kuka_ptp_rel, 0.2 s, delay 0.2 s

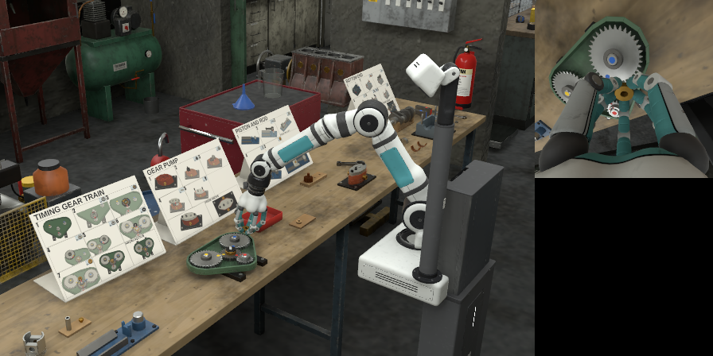R joints -23 25 101 0 41 -158, 609 232 110, 22 9 -97, -98 -2 -22, 23, tips 0 -18 147, 19 -5 146, 12 16 147, -12 17 147, -19 -5 147. Torso joints 627. Base. Camera -726 1859 1247, 55 -73 -41, -79 -61 0

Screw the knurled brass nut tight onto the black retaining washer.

PTP_REL {A1 -2.43, A2 5.36, A3 -8.51, A4 -0.32, A5 7.84, A6 -1.04}
GRIP(8.6)
